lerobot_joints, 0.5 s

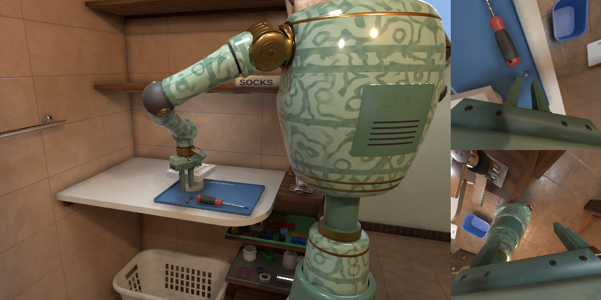R joints 54 49 -89 139 89 -110 113, 238 -169 201, 0 0 -100, 20 -98 0, 110. L joints 23 65 -54 92 84 -73 71, 344 433 77, 1 -1 -100, -44 90 -2, 22. Torso joints 501. Base. Camera -780 511 514, 95 -19 -26, -20 -98 0
{"right_j1.pos": 54.2, "right_j2.pos": 48.9, "right_j3.pos": -88.6, "right_j4.pos": 138.5, "right_j5.pos": 89.3, "right_j6.pos": -110.0, "right_j7.pos": 112.9, "right_grip.pos": 100, "left_j1.pos": 23.2, "left_j2.pos": 65.4, "left_j3.pos": -53.8, "left_j4.pos": 92.1, "left_j5.pos": 83.8, "left_j6.pos": -73.1, "left_j7.pos": 70.6, "left_grip.pos": 20, "t1.pos": 500.9, "forward.pos": 0.0, "left.pos": 0.0, "turn_left.pos": 0.0}

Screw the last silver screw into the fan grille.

{"right_j1.pos": 54.2, "right_j2.pos": 48.9, "right_j3.pos": -88.6, "right_j4.pos": 138.5, "right_j5.pos": 89.3, "right_j6.pos": -110.0, "right_j7.pos": 112.9, "right_grip.pos": 100, "left_j1.pos": 22.4, "left_j2.pos": 62.4, "left_j3.pos": -54.0, "left_j4.pos": 88.1, "left_j5.pos": 81.7, "left_j6.pos": -71.7, "left_j7.pos": 80.7, "left_grip.pos": 20, "t1.pos": 500.9, "forward.pos": -0.1, "left.pos": 0.0, "turn_left.pos": 0.0}
